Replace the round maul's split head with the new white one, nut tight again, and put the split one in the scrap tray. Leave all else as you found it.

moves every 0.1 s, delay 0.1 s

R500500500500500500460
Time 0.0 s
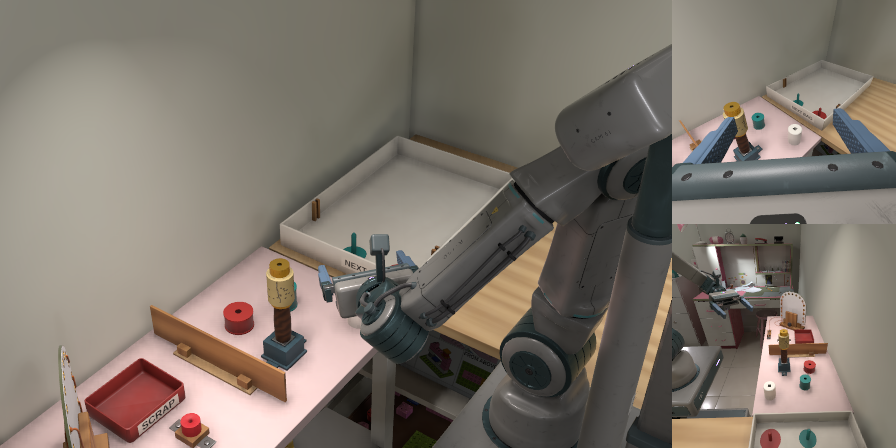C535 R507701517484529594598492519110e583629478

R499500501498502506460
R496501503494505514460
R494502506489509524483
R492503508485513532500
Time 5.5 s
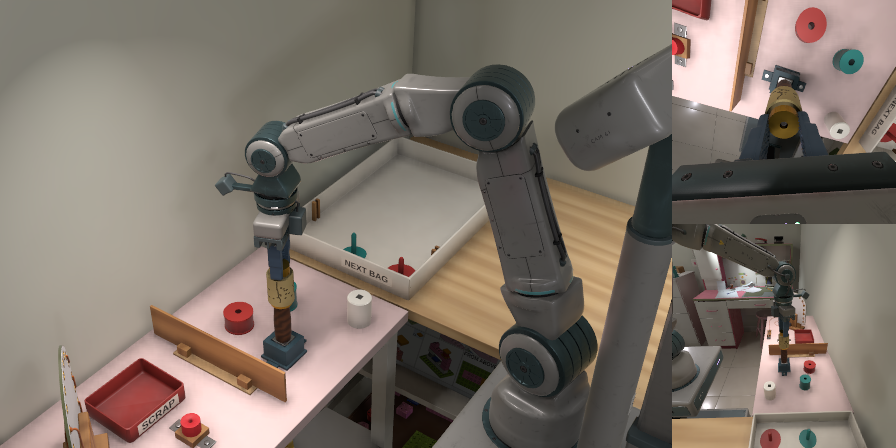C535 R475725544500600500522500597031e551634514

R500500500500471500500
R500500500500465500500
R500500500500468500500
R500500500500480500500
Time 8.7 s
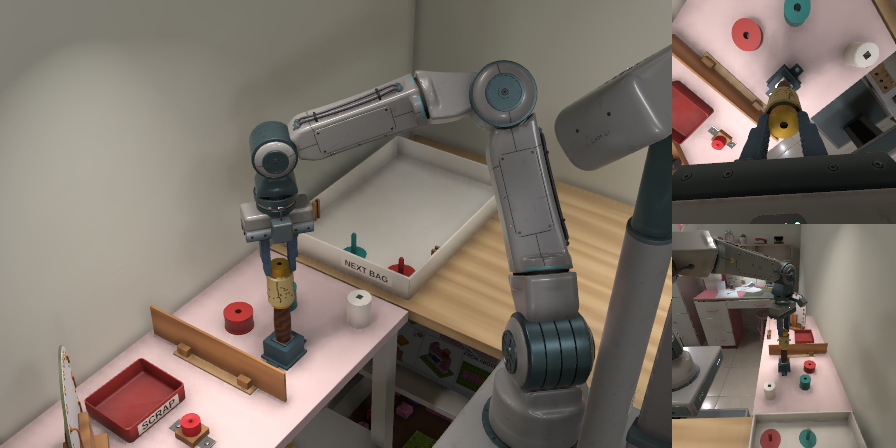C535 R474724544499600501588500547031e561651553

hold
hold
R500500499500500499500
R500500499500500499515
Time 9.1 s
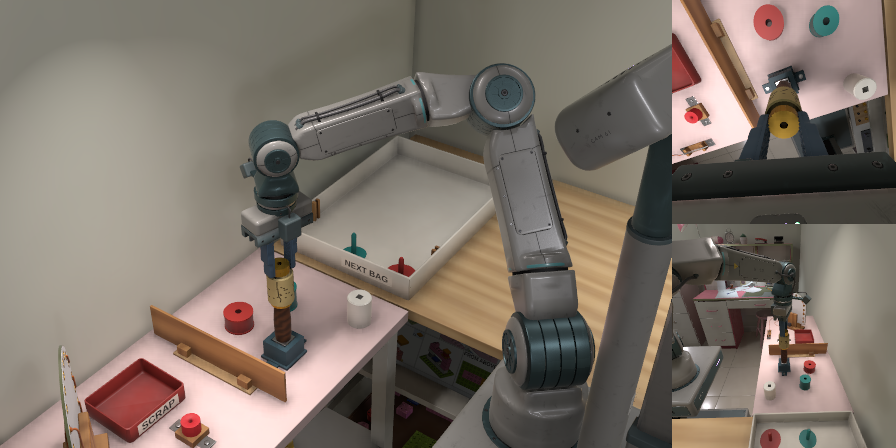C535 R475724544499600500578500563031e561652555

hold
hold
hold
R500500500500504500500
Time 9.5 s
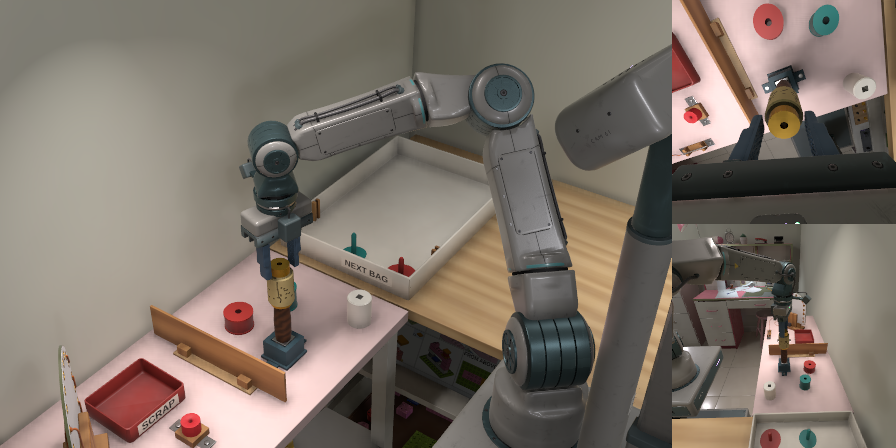C535 R475724544500600500578500563046e561652555

R500500500500523500500
R501500500500544500500e499485482
R500499500500554500500
R500500500500556500500
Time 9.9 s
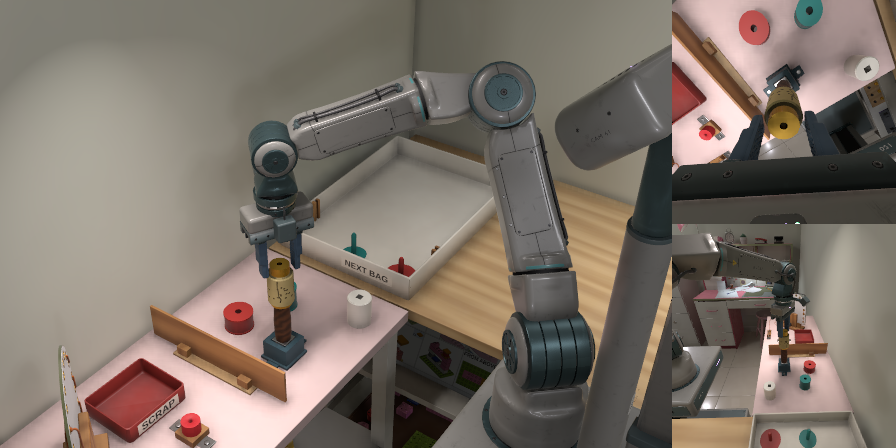C535 R475724544500600500597500523046e561647548

R500500500500557500500
R500500500500557500500
R500499500501556500500e496489478
R500499500501556499500
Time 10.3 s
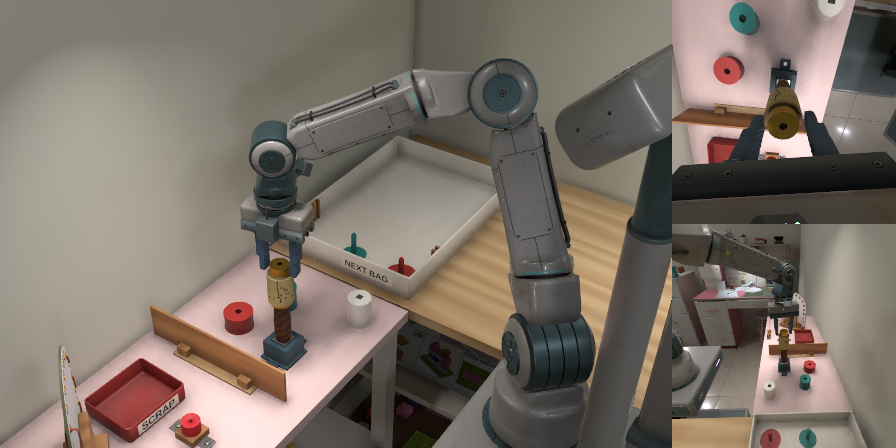C535 R474725544500600500581500442046e559640537

R501500500500556500500
R500500500500556500500
R500500500500556500500
R499500501500556500500
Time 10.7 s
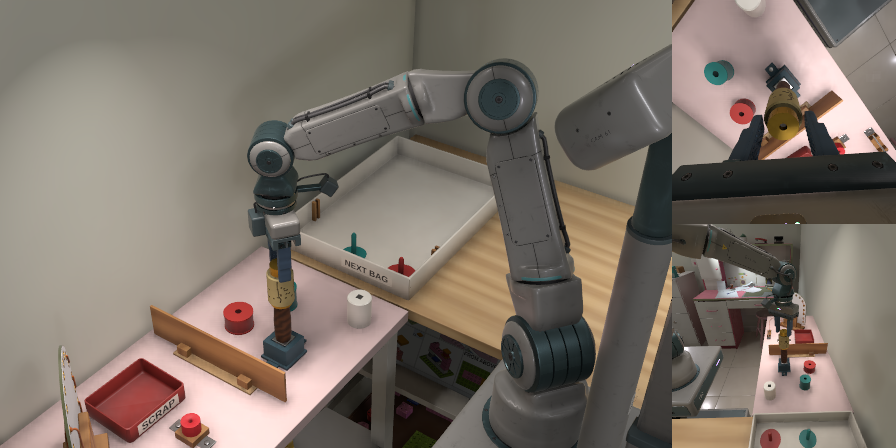C535 R475724544500600500511500401046e556637528

R500500500500556500500e497496488
R501499500500556500500
R501500500500556499500
R500500500501556499500
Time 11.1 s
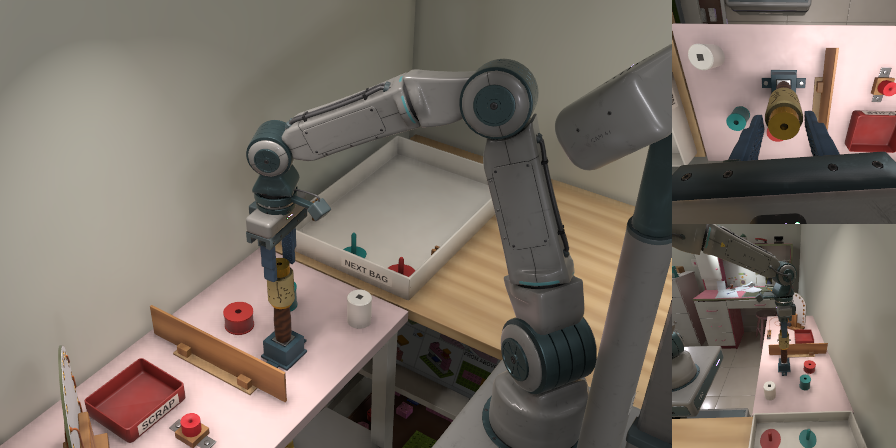C535 R475724544500600500433500426046e555635523

R499500500501556500500
R500499500501556500500
R501500500500556500500e499499495
R500500500500556500500
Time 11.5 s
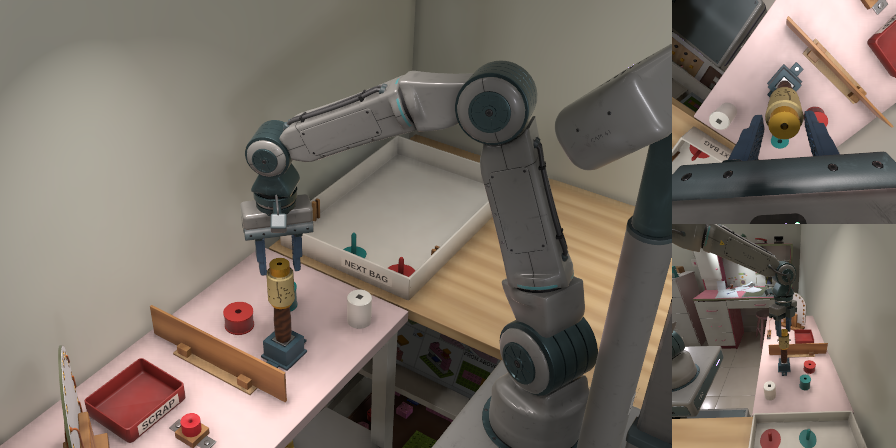C535 R475724544500600500400500501046e553635519

R500500501500557500500
R500500500501557500500
R500500500501556500500
R500499500500556500500
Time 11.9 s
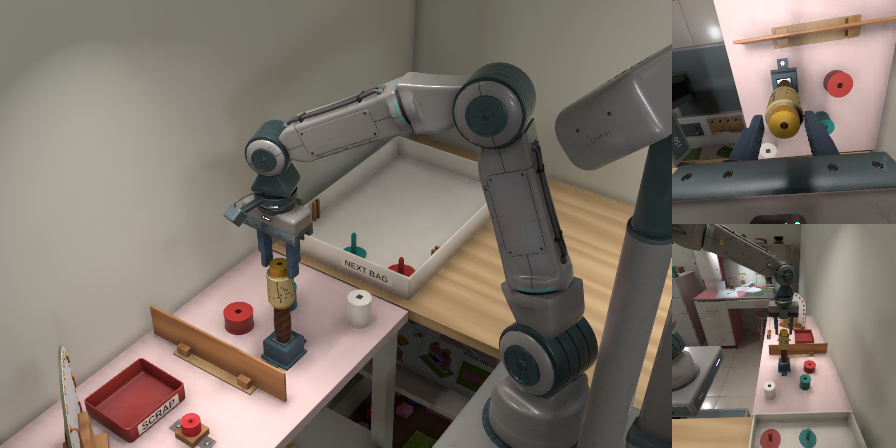C535 R475725544500600500435500576046e552634515

R500500500500556500500
R500500500500552500500
R500500500500533500500
R500500500500512500460
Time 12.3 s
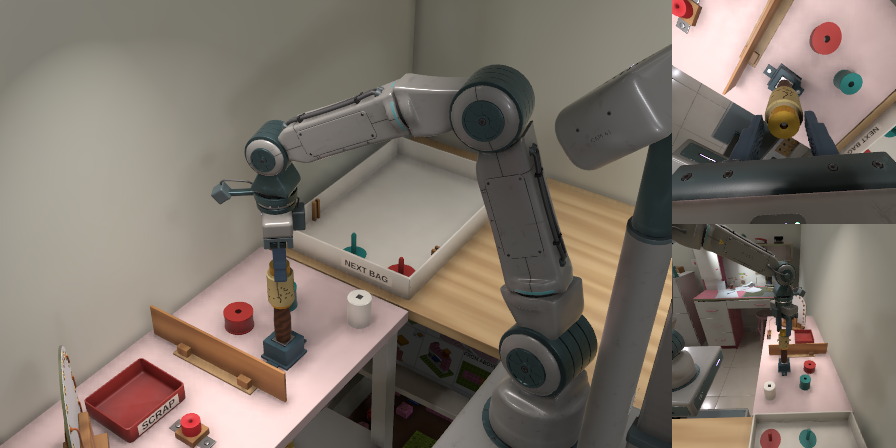C535 R475724544500600500507500600046e551634513

R501500500500502500460
R501500500500500500466
hold
R500500500500495500500
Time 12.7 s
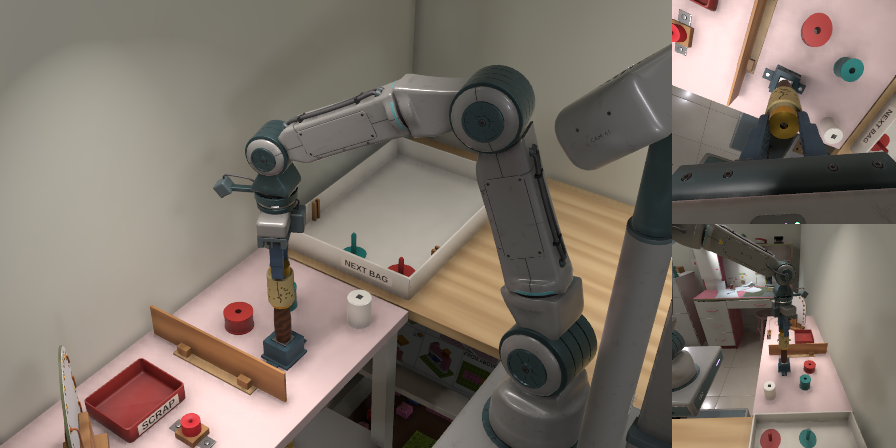C535 R475724544500600500511500599031e551634513

R500500500500476500500e502501506
R500500500500455500500
R500500501500446500500
R500500500500444500500
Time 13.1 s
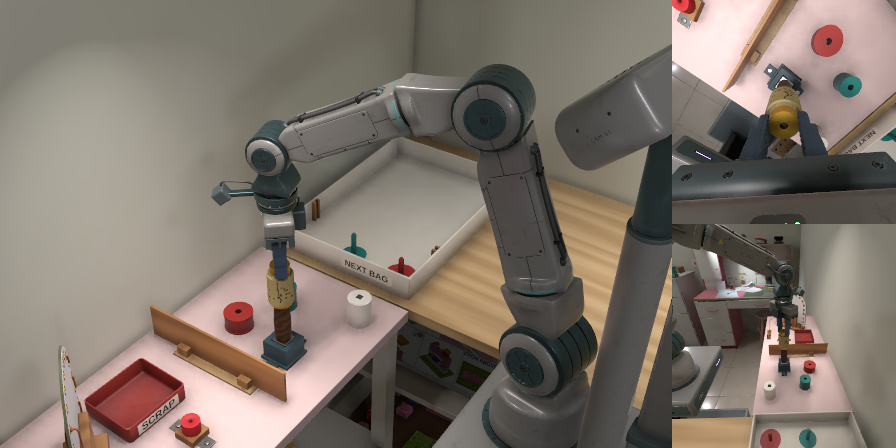C535 R475724544500600500467500594031e552634515

R500500500500444500500
R500500500500443500500
R500500500499443500500
R500500500499444500500e504502510
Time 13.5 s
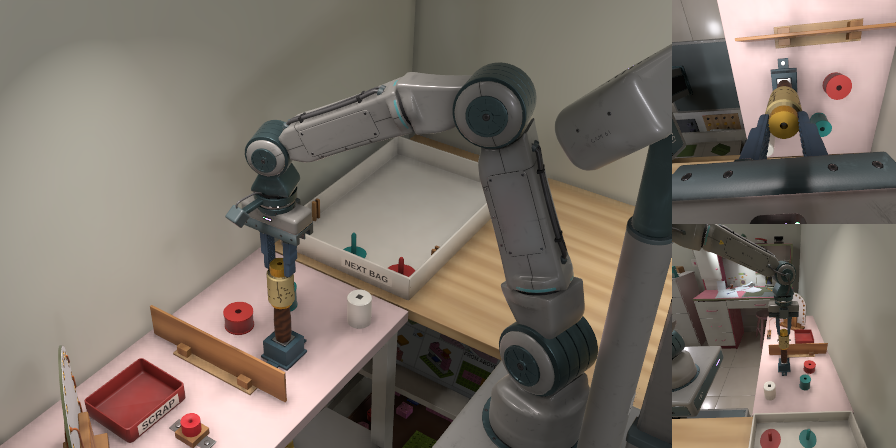C535 R474724544500600501407500537031e553634517

R500500500499444500500
R501500500499444500500
R501500500499444500500
R501500500499444500500e503503513
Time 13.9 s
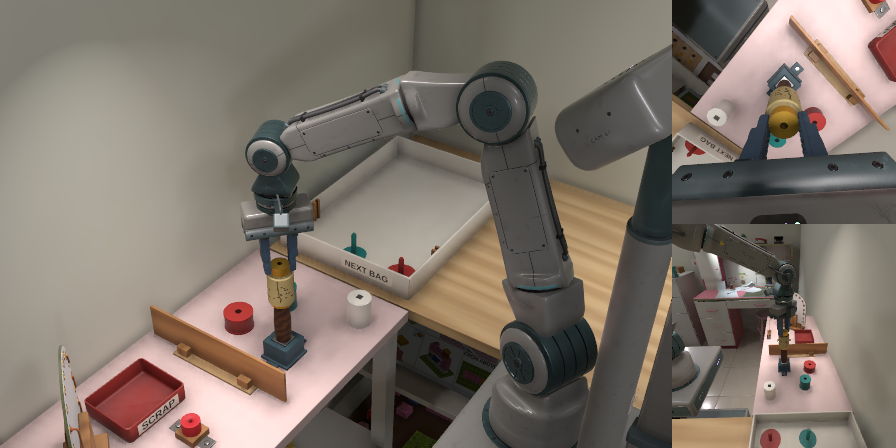C535 R474724544499600501410500456031e554635521

R500500500499443499500
R500500500499443499500
R501500500499444499500
R501500500499444499500e504506517
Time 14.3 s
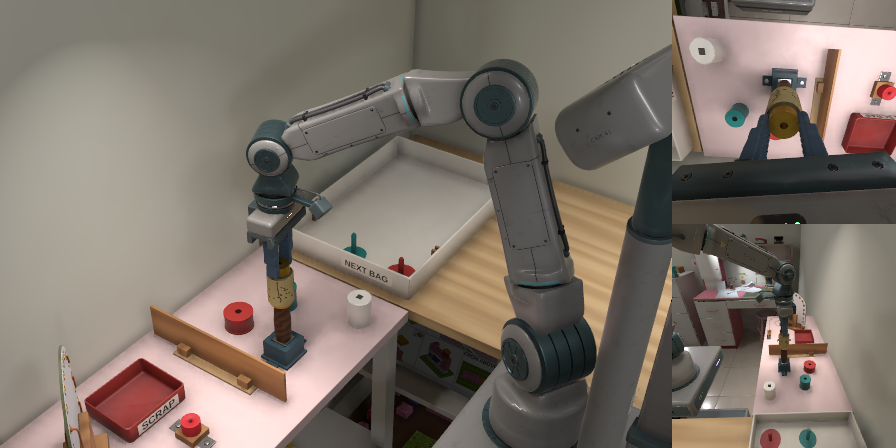C535 R474724544499600500474500403031e556636526

R501500500499444499500
R501500500499444499500
R501500500499443499500e504509521
R501500500499443499500
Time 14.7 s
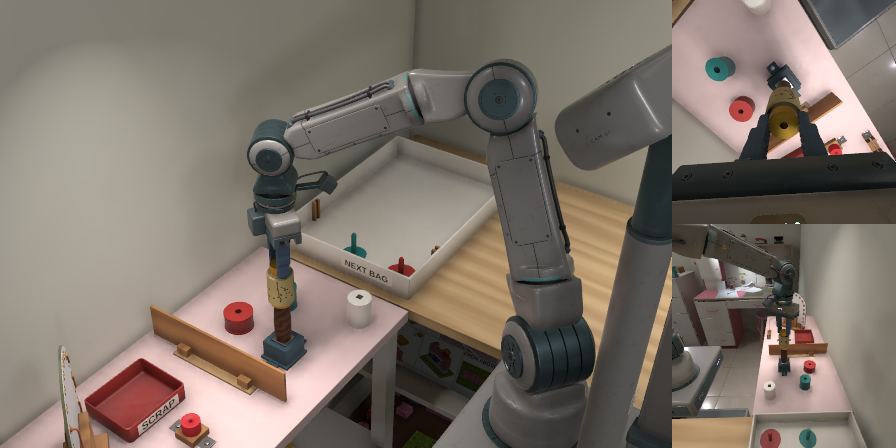C535 R474724544500600500555501416031e558639534

R501500500499444499500e504512526
R501500500499444499500
R501500500499444499500
R501500500499444499500
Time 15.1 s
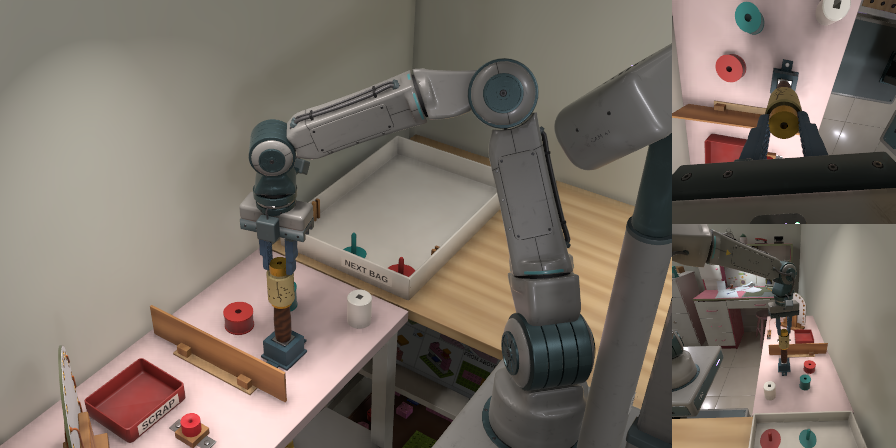C535 R474724544500600500599501486031e560645545

R501500500499444499500e501521529
R501500500499447499500
R501500500499467499500
hold
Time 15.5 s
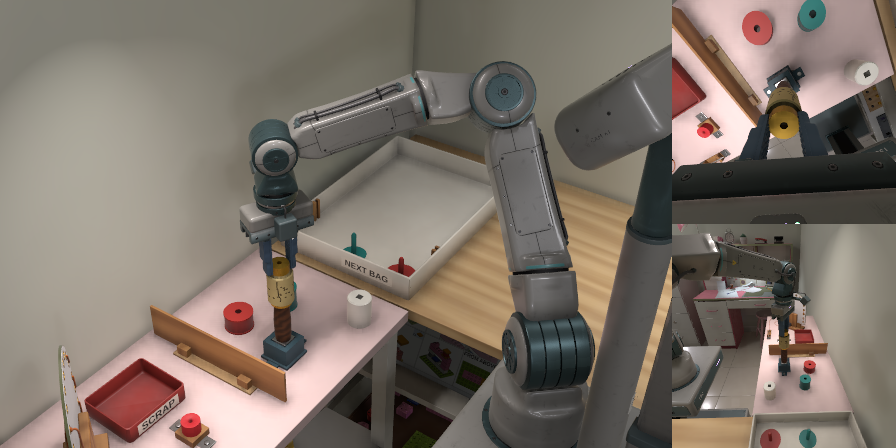C535 R474724544499600500580500560031e561652554

R501500499500498499500
hold
hold
R500500500499501499515
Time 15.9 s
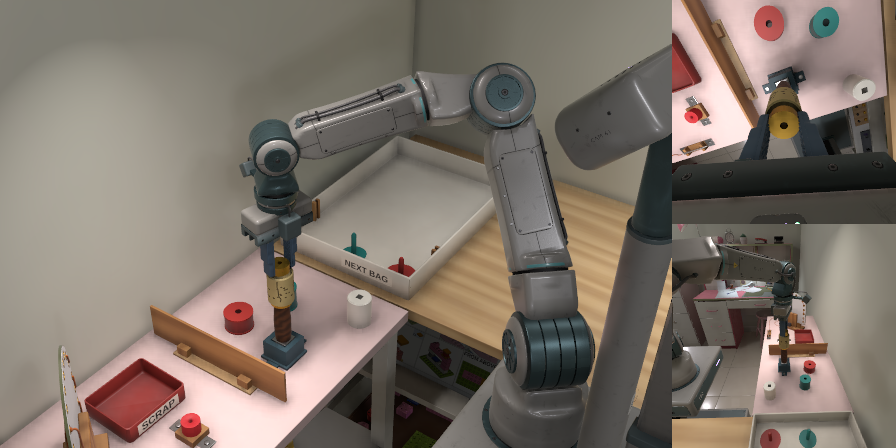C535 R474724544499600501578500563031e561652554

hold
R500500500500500499500
hold
R501500500500504499500
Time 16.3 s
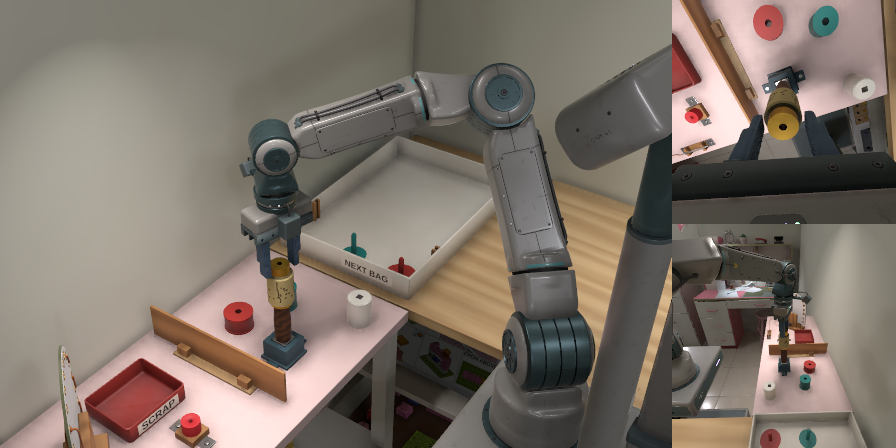C535 R474724544500600500578500563046e561652555

R501500500500524500500
R500500500500545500500
R500499499500555500500
R500500500500557500500e497484475
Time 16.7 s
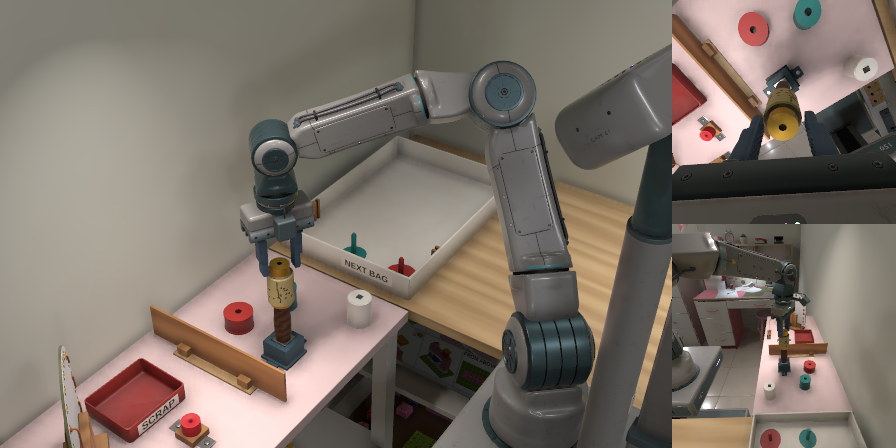C535 R475724544500600500598500522046e560646547

R500500500501557500500
R500500500501557500500
R500499499500557500500
R500500500500557500500e496491481
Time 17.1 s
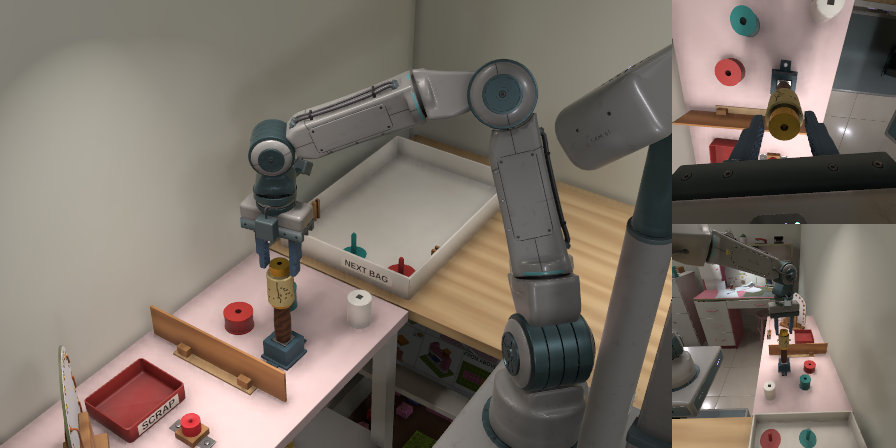C535 R474724544500600500580500441046e559640535

R500500501500556500500
R500500500500556500500
R500499499500557499500
R500499500501557499500
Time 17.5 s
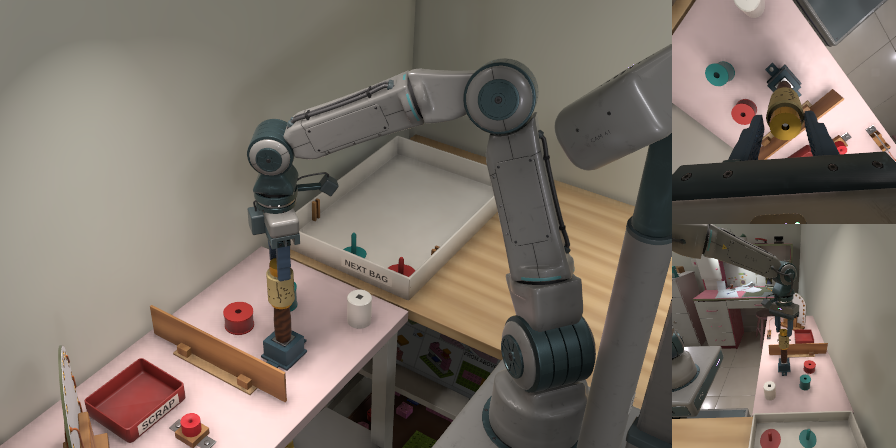C535 R475724544500600500508500400046e556637528

R500500501501557500500e497496488
R501500500500557500500
R501500500500557500500
R500500499501557500500
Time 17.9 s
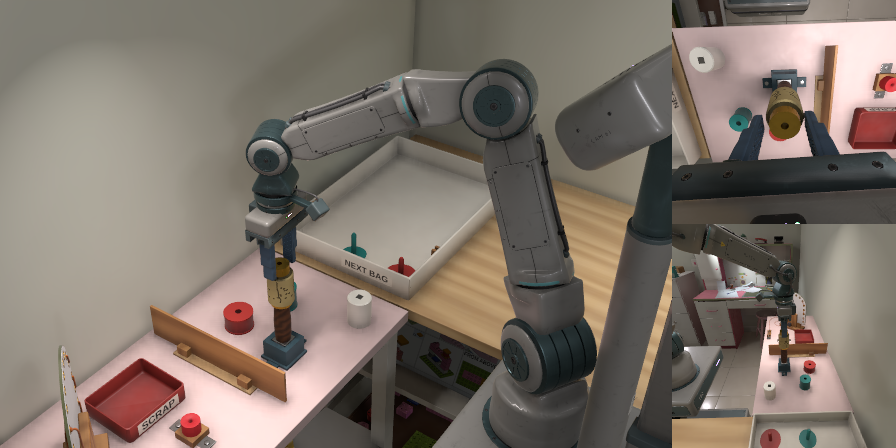C535 R475724544500600500430500429046e555635522

R500500499500557500500
R500500500500557500500
R500500501500557500500
R500500500501557500500e498499495
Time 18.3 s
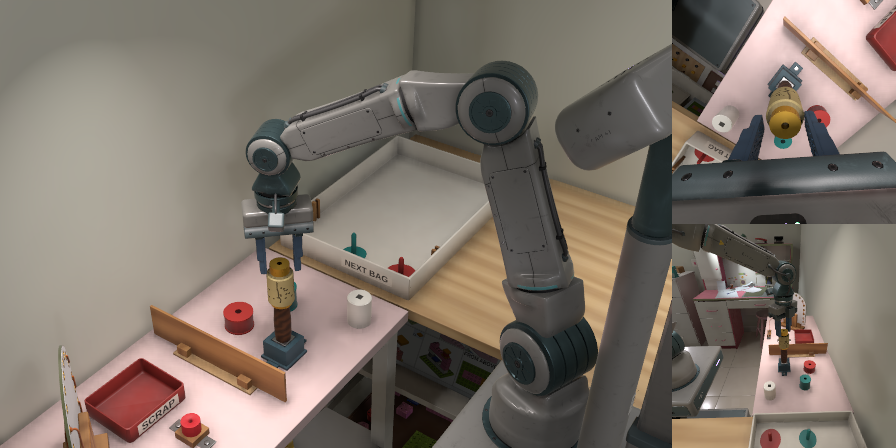C535 R475724544500600500400500506046e553634518

R500499500501557500500
R500500500500553500500
R500500499500533500500
R500500500500511500460
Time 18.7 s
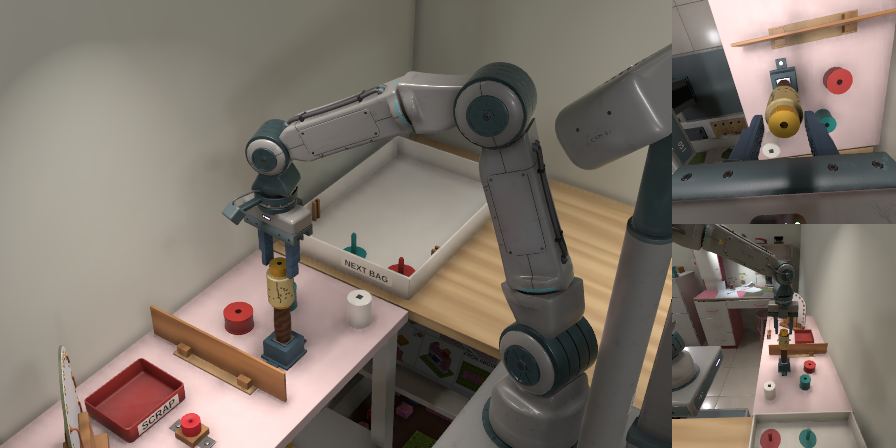C535 R475724544500600500434500575046e552634516

R500500501500501500460
R500500500500500500469
hold
R500500500500496500500
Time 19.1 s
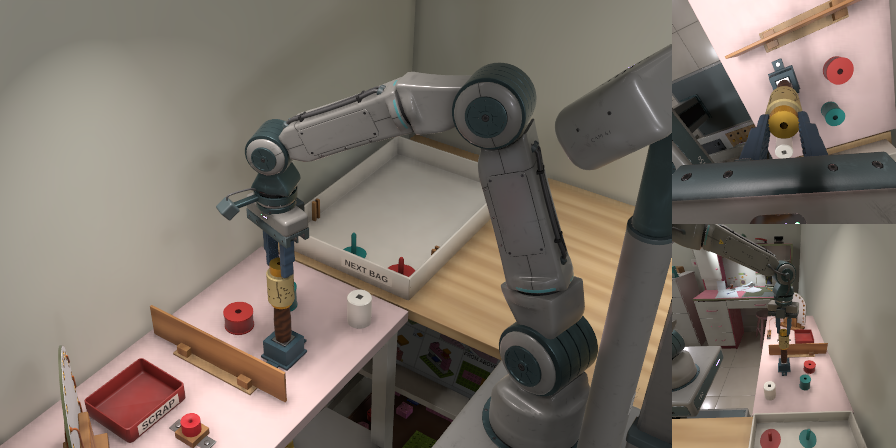C535 R475724544500600500438500578031e552634516

R500500500500476500500
R500500500500455500500
R500500500500445500500
R500500500499443500500e504502510
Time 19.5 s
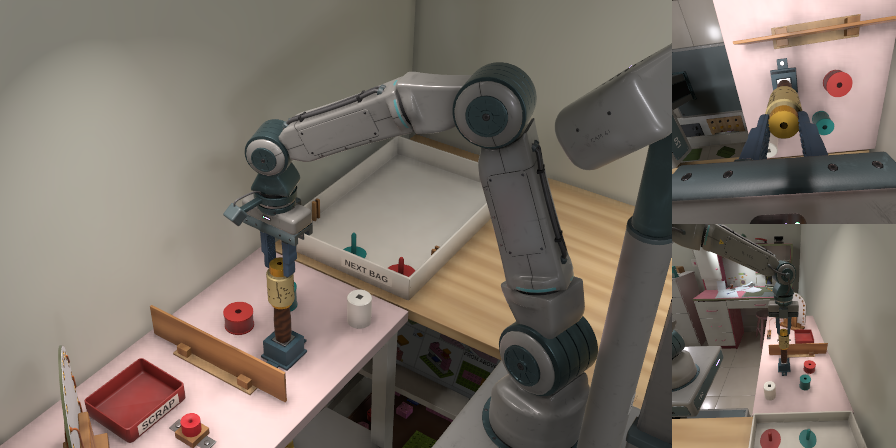C535 R474724544500600500410500543031e553634517

R500500500499443500500
R501500500499443500500
R500500500499443500500
R500500500499443500500
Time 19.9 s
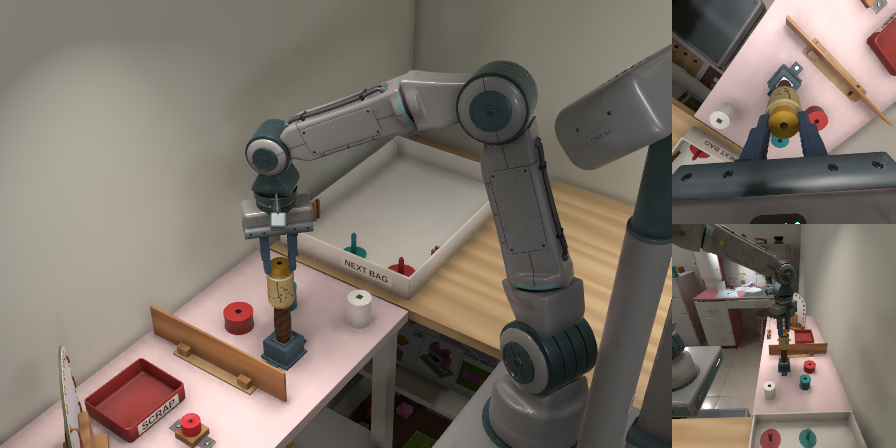C535 R474724544500600501408500460031e554635521

R500500500499443500500e504503513
R501500500499442500500
R501500500499443499500
R501500500499443499500e504505516
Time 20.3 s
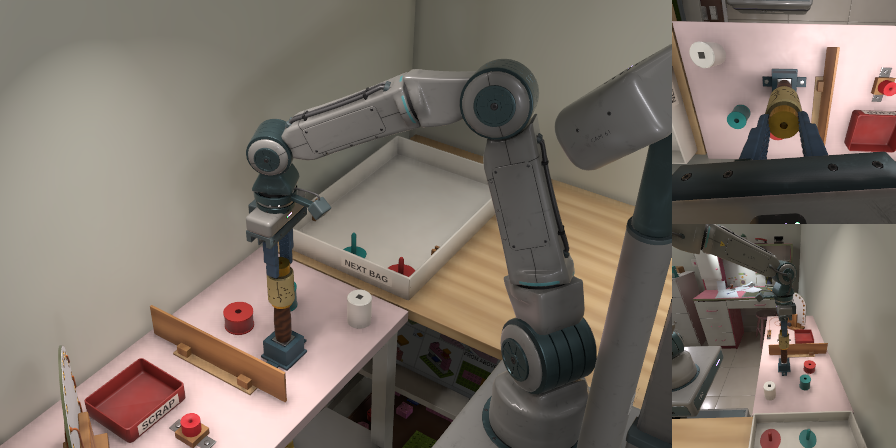C535 R474724544499600500471500404031e556636526

R501500500500443499500
R501500500499443500500
R500500500499443499500e504509522
R500500500500443499500
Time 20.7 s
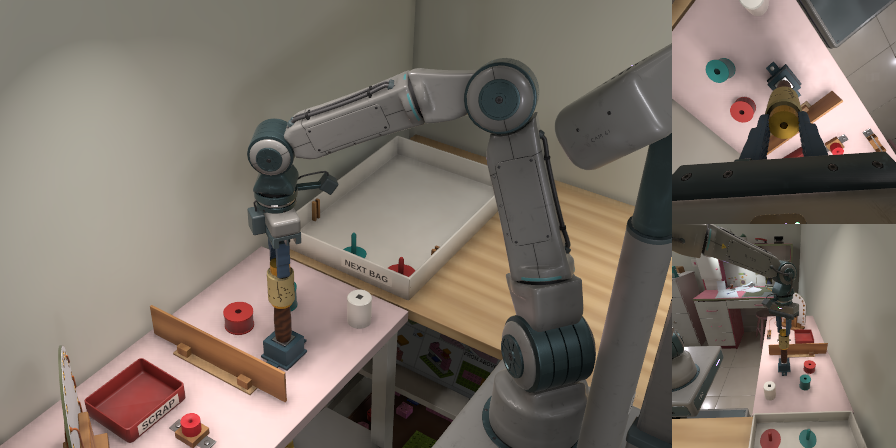C535 R474724544499600500553500415031e558639533

R501500500499443499500
R501500500499443499500e504514527
R501500500500443499500
R501500500499443499500
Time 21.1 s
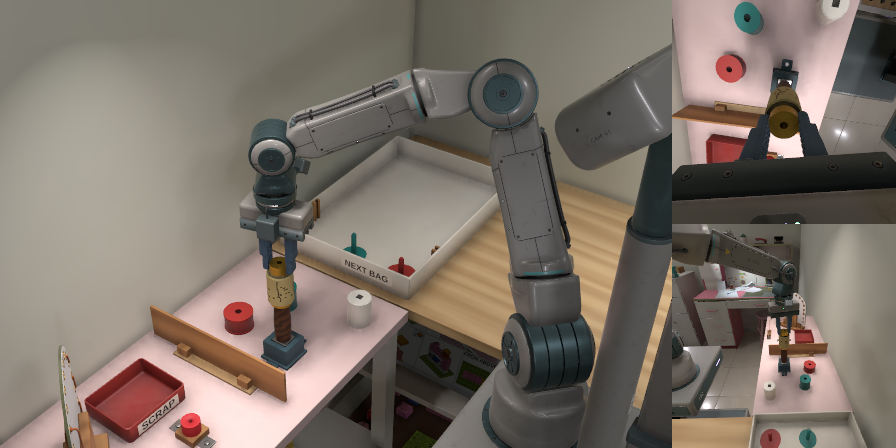C535 R474724544500600500599501485031e560644544

R501500500499443499500
R501500500499447499500e501521527
R501500500500467499500
R501500500500488499500
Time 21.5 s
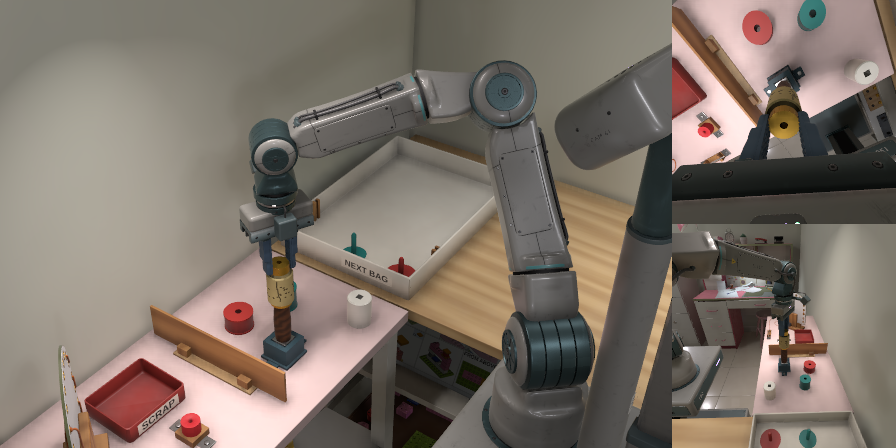C535 R474724544499600500581501559031e561651554

hold
hold
R501500500500500499515
hold
